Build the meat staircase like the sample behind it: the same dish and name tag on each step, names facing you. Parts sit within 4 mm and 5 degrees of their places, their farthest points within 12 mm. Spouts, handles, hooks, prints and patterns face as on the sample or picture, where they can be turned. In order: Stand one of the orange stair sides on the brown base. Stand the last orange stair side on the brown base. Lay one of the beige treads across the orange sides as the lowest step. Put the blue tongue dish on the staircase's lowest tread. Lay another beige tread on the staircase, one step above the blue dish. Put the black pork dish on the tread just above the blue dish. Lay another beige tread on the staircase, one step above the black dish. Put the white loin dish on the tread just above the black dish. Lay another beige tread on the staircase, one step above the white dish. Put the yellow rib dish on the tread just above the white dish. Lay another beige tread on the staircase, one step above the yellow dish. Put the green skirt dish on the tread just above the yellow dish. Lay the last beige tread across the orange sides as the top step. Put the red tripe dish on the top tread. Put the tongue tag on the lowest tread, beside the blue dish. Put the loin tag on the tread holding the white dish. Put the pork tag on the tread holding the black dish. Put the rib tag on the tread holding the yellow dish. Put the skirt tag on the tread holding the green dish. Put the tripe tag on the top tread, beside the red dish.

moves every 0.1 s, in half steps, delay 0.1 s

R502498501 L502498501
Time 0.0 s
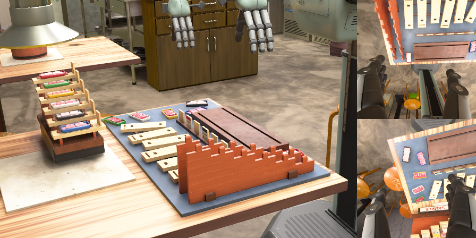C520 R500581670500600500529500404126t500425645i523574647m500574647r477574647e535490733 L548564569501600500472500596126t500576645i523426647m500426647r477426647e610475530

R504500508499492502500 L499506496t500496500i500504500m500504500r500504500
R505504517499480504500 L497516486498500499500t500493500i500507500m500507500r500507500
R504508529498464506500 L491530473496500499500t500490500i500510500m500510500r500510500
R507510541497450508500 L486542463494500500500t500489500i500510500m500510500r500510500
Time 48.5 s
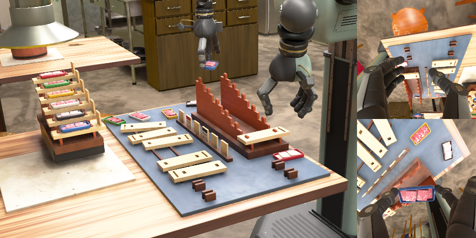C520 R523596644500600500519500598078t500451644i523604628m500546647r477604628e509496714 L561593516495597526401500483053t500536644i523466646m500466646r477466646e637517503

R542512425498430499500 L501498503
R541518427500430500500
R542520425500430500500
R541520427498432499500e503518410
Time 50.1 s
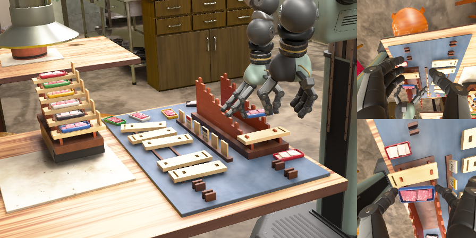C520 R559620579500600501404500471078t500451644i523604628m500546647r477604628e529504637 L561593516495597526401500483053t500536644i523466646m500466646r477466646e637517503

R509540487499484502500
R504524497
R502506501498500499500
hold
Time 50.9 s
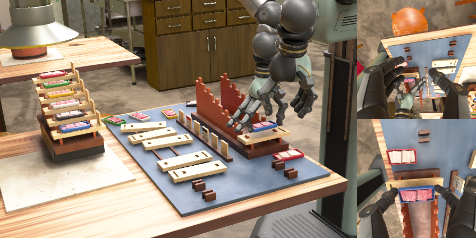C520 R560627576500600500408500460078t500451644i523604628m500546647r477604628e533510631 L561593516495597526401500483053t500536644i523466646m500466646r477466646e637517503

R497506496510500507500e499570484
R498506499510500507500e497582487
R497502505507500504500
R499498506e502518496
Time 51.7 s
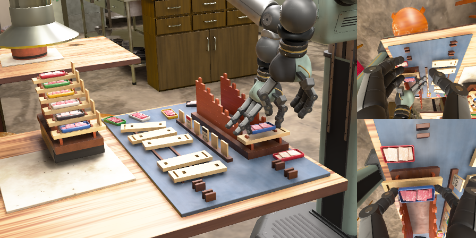C520 R560628575495600508408498460078t500451644i523604628m500546647r477604628e531526629 L561593516495597526401500483053t500536644i523466646m500466646r477466646e637517503

hold
R502500501e507512495
R503502499502500501500e503524495
R504504500e503526495
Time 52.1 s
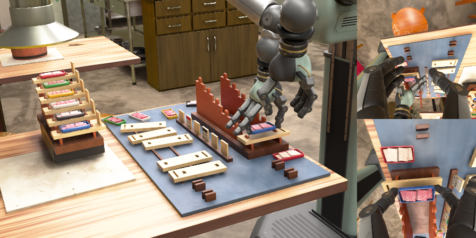C520 R560628575495600508408498460078t500451644i523604628m500546647r477604628e531526629 L561593516495597526401500483053t500536644i523466646m500466646r477466646e637517503

R502508501e502524496
R501510503e501522498
R501508503
R501508503
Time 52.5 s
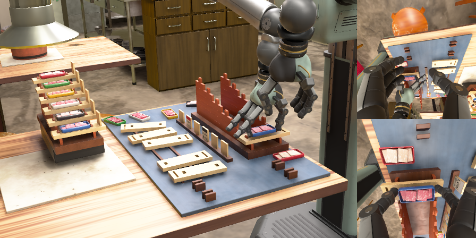C520 R560630574495600508408499460078t500451644i523604628m500546647r477604628e531531629 L561594516495597526401500483053t500536644i523466646m500466646r477466646e637517503

R501506503
hold
hold
Rt500492500i500501499m500506500r500501499
Rt500487499m500510500
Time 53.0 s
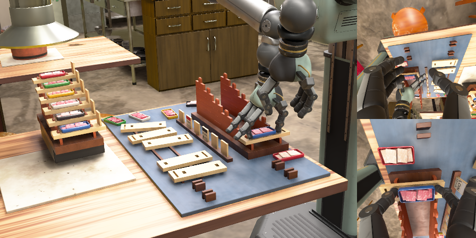C520 R560631575495600508408498460078t500451644i523604628m500547647r477604628e532533629 L561593516495597526401500483053t500536644i523466646m500466646r477466646e637517503

Rt500484498m500512499
Rt500491499m500507499
Rt500501501m500499500
Rt500506502
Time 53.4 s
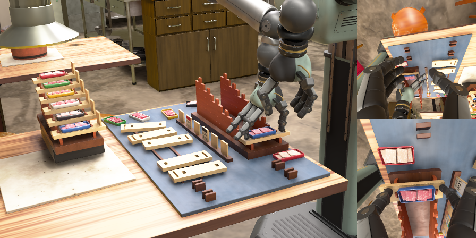C520 R560632575495600508408498460102t500438643i523604628m500557646r477604628e532533629 L561593516495597526401500483053t500536644i523466646m500466646r477466646e637517503

Rt500507502m500496501
Rm500497500
hold
Rt500504501
Rt500506500
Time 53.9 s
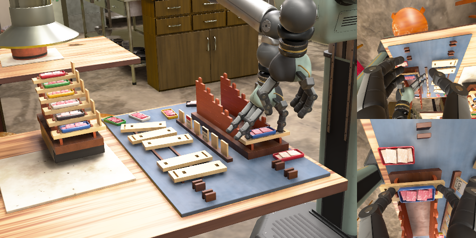C520 R560631575495600508408499460090t500444645i523604628m500552647r477604628e532533629 L561593516495597526401500483053t500536644i523466646m500466646r477466646e637517503

Rt500508499
R501498503
R501490503t500505499
R501482503t500498500
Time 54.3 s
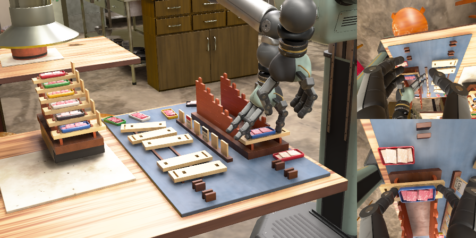C520 R560631575495600508408499460083t500451644i523604628m500552647r477604628e532533629 L561593516495597526401500483053t500536644i523466646m500466646r477466646e637517503

R499468502t500492501e500468500
R501460503t500488501e505452498
R501460503t500494501e504454500
R503470504t500499500e504468500
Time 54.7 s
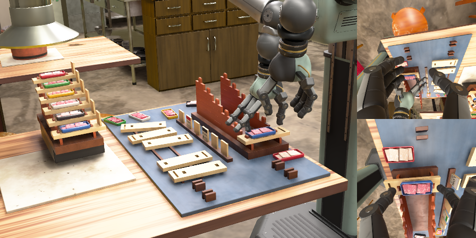C520 R560625575495600508408498460091t500444645i523604628m500552647r477604628e532526629 L561593516495597526401500483053t500536644i523466646m500466646r477466646e637517503

R501482503t500503500
hold
hold
hold
R492488507498506499500t500501500i500471518m500498500r500471518e497482505
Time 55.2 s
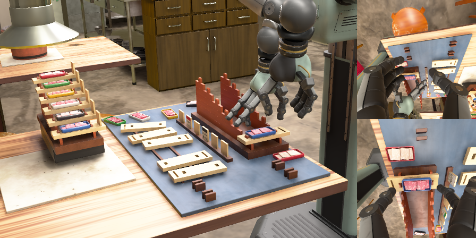C520 R560622575495600508408499460089t500445645i523604628m500552647r477604628e532522629 L561593516495597526401500483053t500536644i523466646m500466646r477466646e637517503

R479478514497514501500t500505500i500465519m500495500r500465519e491466513
R457478528497524501500t500508500i500465515m500492500r500465515e477460529
R438486538498536499500t500511500i500478505m500490500r500478505e460470545
R422492548499546497500t500509500i500486501m500489500r500486501
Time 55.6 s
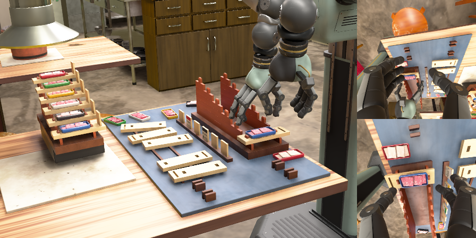C520 R555619577495600508405498470082t500448645i523573646m500548647r477573646e529516633 L561593516495597526401500483053t500536644i523466646m500466646r477466646e637517503

R418496551498548499500t500507500i500489500m500495500r500489500
R416500552498550499500t500503500i500489500m500495500r500489500e453488562
R418500553498550499500t500499500i500489500m500496500r500489500e457488563
R418500553496550500500t500499500i500489500r500489500e458496566
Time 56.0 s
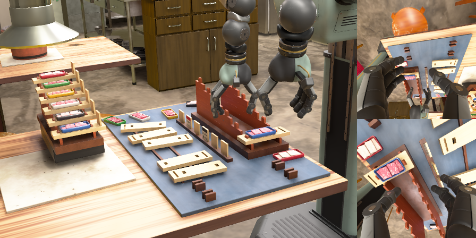C520 R538618587499600508400499505065t500457645i523556647m500539647r477556647e518513646 L561593516495597526401500483053t500536644i523466646m500466646r477466646e637517503

R418504553497550501500t500502500i500489500m500498500r500489500e460506567
R415506553497550501500t500505500i500488500r500488500e463514564
R416506552497550501500t500506500i500489500r500489500
R418506553497550501500t500503500i500496500m500497500r500496500
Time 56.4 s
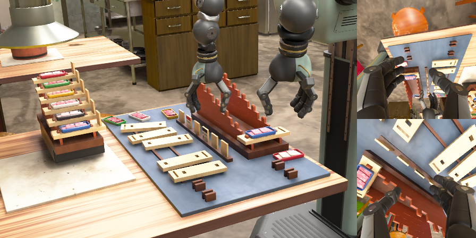C520 R517619599502600504411500546060t500458645i523542647m500536647r477542647e507514665 L561593516495597526401500483053t500536644i523466646m500466646r477466646e637517503

R418508553497550501500t500500499m500499500
R418510553499550502500t500502500i500498500r500498500
R418512553498550504500t500508499i500496500m500497500r500496500
R418512551498550504500t500501500i500499500m500501500r500499500
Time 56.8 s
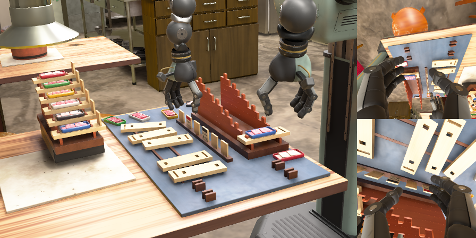C520 R501621609503600502431500573057t500460645i523538647m500535647r477538647e503517675 L561593516495597526401500483053t500536644i523466646m500466646r477466646e637517503

R418514551499548502500t500501500i500499500r500499500
R418518551499548502500t500498500
R420520552498550504500t500499500
R425522547498546504500
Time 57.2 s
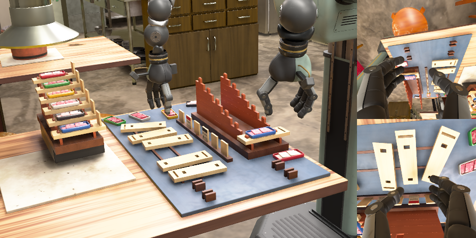C520 R482624619502600501463500593055t500463645i523536647m500535647r477536647e500521684 L561593516495597526401500483053t500536644i523466646m500466646r477466646e637517503

R435526541498540504500
R453530530499528502500
R475528519499516502500
R491516509
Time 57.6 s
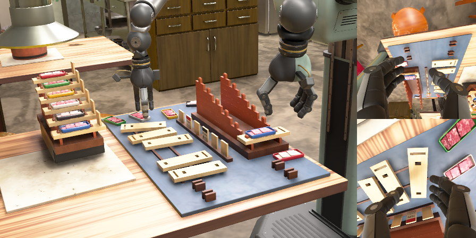C520 R468630628500600499491501600055t500463645i523536647m500536647r477536647e499527689 L561593516495597526401500483053t500536644i523466646m500466646r477466646e637517503

hold
hold
R502498501500500500500
hold
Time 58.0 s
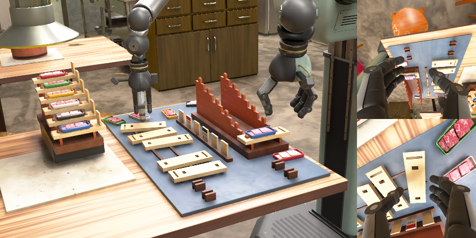C520 R467632628500600499494501600055t500463645i523536647m500536647r477536647e499528689 L561593516495597526401500483053t500536644i523466646m500466646r477466646e637517503

R501504503
R501510503
R500518500502500501500
R500528500
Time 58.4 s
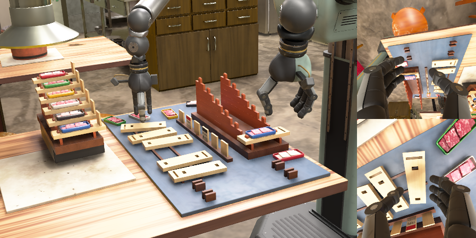C520 R467634628500600499494501600055t500463645i523536647m500536647r477536647e499529688 L561593516495597526401500483053t500536644i523466646m500466646r477466646e637517503

R500532500
R502528501
R501522503
R503516504
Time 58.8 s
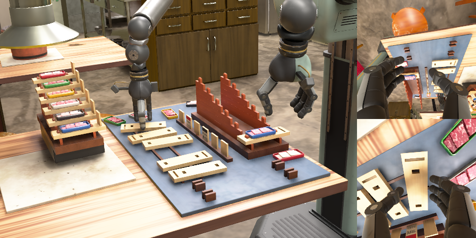C520 R466640628500600500494500600055t500463645i523536647m500536647r477536647e500533686 L561593516495597526401500483053t500536644i523466646m500466646r477466646e637517503

R501510503
hold
hold
hold
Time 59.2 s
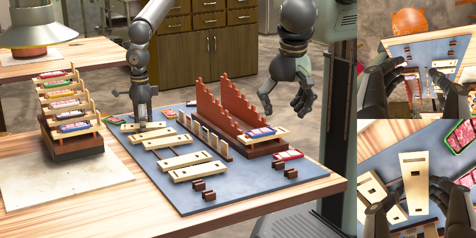C520 R466643628500600500494500600055t500463645i523536647m500536647r477536647e500535685 L561593516495597526401500483053t500536644i523466646m500466646r477466646e637517503

Rt500504500i500496500m500496500r500496500
Rt500505500i500495500m500495500r500495500
Rt500505500i500495500m500495500r500495500
Rt500505500i500495500m500495500r500495500
Rt500501500i500495500m500499500r500495500
Ri500499500r500499500
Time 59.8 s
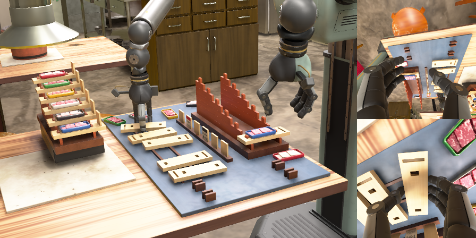C520 R466643628499600500494500600048t500466645i523531647m500531647r477531647e500535685 L561593516495597526401500483053t500536644i523466646m500466646r477466646e637517503

Rt500510498i500496499m500496499r500496499
Rt500519495i500493498m500491498r500493498
Rt500524493i500489497m500488497r500489497
hold
R503488504i500488497m500487497r500488497
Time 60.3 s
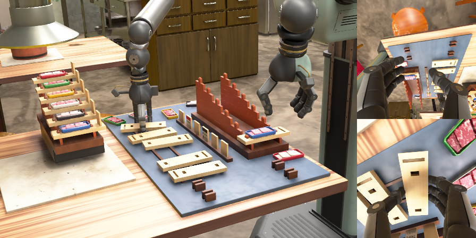C520 R466643628499600500494500600045t500468645i523531646m500531646r477531646e500535685 L561593516495597526401500483053t500536644i523466646m500466646r477466646e637517503

R504470502
R507446499500506500500
R519426494500518500500
R533416488500530500500
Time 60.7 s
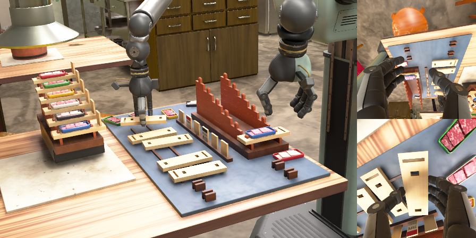C520 R467635628499600500498500600045t500468645i523530646m500530646r477530646e499531687 L561593516495597526401500483053t500536644i523466646m500466646r477466646e637517503

R548416484500544500500e503454508
R559424480500554500500e505448498
R565436477500562500500e507450495
R571446475499566497500e509454487
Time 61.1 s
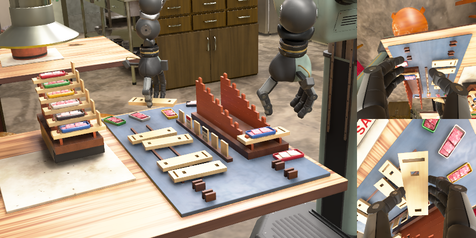C520 R478618623499600500532500595044t500468645i523530646m500530646r477530646e500521690 L561593516495597526401500483053t500536644i523466646m500466646r477466646e637517503

R571456475499566497500e510458485
R571462475500566500500e510466480
R573468476500568500500e510470476
R575472475501570498500e510472476
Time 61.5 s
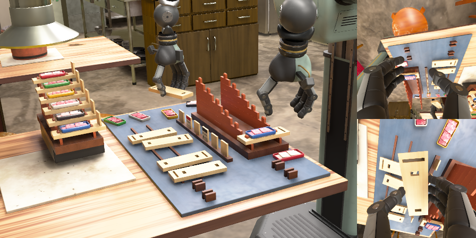C520 R493609618499600500573501569044t500468645i523530646m500530646r477530646e502511688 L561593516495597526401500483053t500536644i523466646m500466646r477466646e637517503

R576474473498570499500e513472471
R579480472498570499500e512480468
R576482473500570500500e509492464
R578488474501570498500e514486460
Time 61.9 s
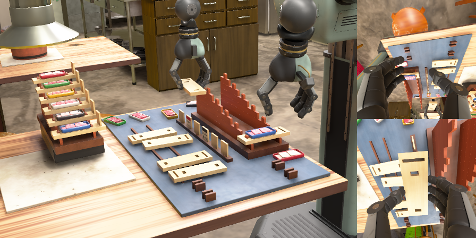C520 R510604612499600500597501523044t500468645i523530646m500530646r477530646e504505682 L561593516495597526401500483053t500536644i523466646m500466646r477466646e637517503

R579492472499570497500e514490458
R579496472498572499500e511504456
R579500472500572500500e514502451
R578506470500570500500e519498445
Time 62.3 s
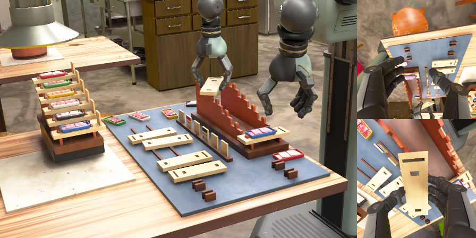C520 R527603605500600500596500471044t500468645i523530646m500530646r477530646e507504673 L561593516495597526401500483053t500536644i523466646m500466646r477466646e637517503

R578512470498570499500e520508443
R577520472498570499500
R575530471498568499500e520528438
R567544473498560499500e527522437
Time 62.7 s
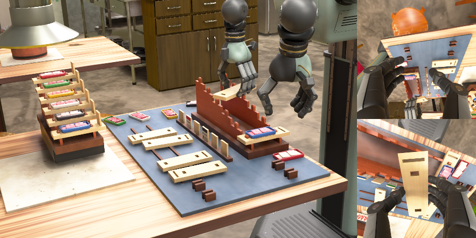C520 R544607599500600500569500427044t500468645i523530646m500530646r477530646e511506661 L561593516495597526401500483053t500536644i523466646m500466646r477466646e637517503

R556558479500552500500e523536442
R540562487501536498500e513548457
R521552495498518499500
R504534500
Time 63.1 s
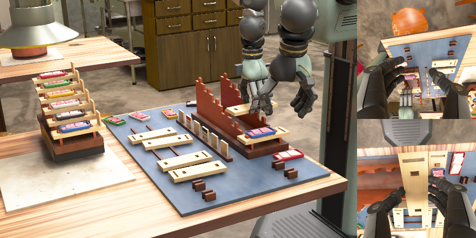C520 R554619594500600500541500409044t500468645i523530646m500530646r477530646e516513649 L561593516495597526401500483053t500536644i523466646m500466646r477466646e637517503

R501514503
R501502503500500500500
hold
R501498503
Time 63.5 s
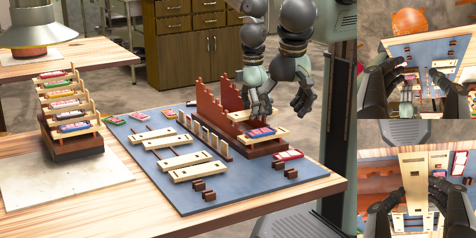C520 R554622594500600500540500408044t500468645i523530646m500530646r477530646e516517648 L561593517495597526401500483053t500536644i523466646m500466646r477466646e637517503

R501500503
R500504504
R502506505
R503506504498502499500
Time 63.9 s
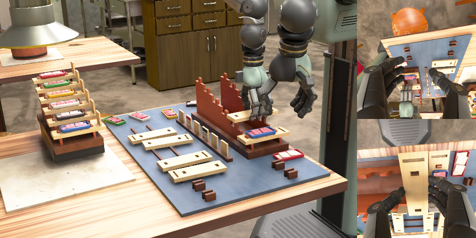C520 R555623594500600500540500408044t500468645i523530646m500530646r477530646e516517648 L561593516495597526401500483053t500536644i523466646m500466646r477466646e637517503

R503508504
R501510503
R501510503
R501508503
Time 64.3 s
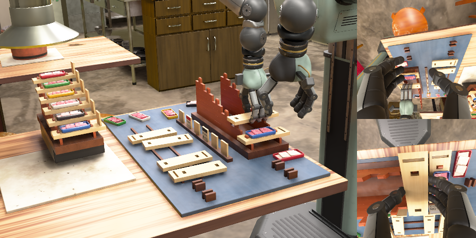C520 R555625594501600499539499408044t500468645i523530646m500530646r477530646e515519648 L561593516495597526401500483053t500536644i523466646m500466646r477466646e637517503

R501508503
R502508501500500500500
R502508501
R501508503
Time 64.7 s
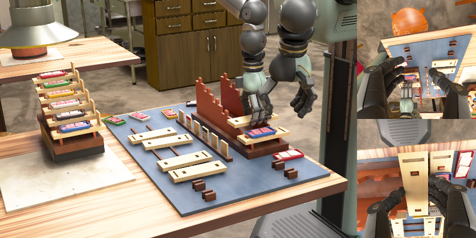C520 R555628594501600499539499408044t500468645i523530646m500530646r477530646e515520647 L561593516495597526401500483053t500536644i523466646m500466646r477466646e637517503

R501510503
R501510503
R501506503
R501502503
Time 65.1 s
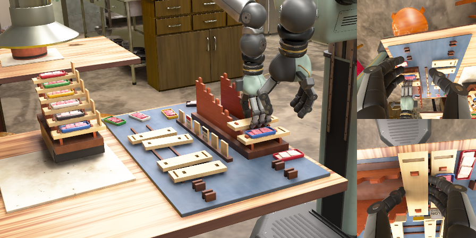C520 R555630594501600499539499408044t500468645i523530646m500530646r477530646e515522647 L561593516495597526401500483053t500536644i523466646m500466646r477466646e637517503

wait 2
Rt500511497i500494499m500494499r500494499
Rt500499500i500499500m500499500r500499500
Ri500501500m500501500r500501500
hold
Rt500501500i500501500m500501500r500501500
Rt500499500i500501500m500501500r500501500
Rt500498500i500503500m500503500r500503500
hold
R501488503i500502500m500502500r500502500
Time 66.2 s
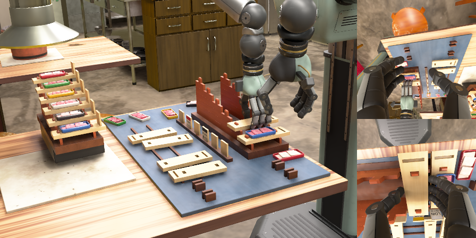C520 R555630594501600499539499408051t500465645i523533646m500533646r477533646e515522647 L561593516495597526401500483053t500536644i523466646m500466646r477466646e637517503

R501472503
R494454513500490500500
R481438529500476500500e490446533
R470432546500462500500
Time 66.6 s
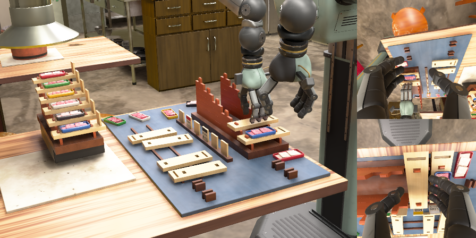C520 R554623596501600499544499410052t500464645i523534646m500534646r477534646e515519649 L561593516495597526401500483053t500536644i523466646m500466646r477466646e637517503

R463440560500450500500
R457448568500442500500
R455454571500438500500
R457460572502438501500e487454579
